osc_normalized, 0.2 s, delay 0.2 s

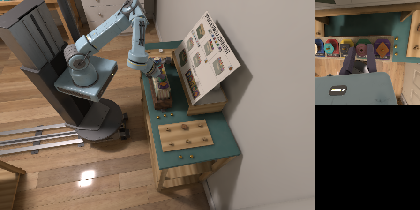R 564 -3 994, 51 39 -77, 61 -79 1, 28. Base. Camera 699 -619 1670, -13 54 -83, 96 29 4

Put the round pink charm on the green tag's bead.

[0.002, 0.002, -0.031, 0.000, 0.000, 0.000, 0.39, 0.000, 0.000, 0.000]
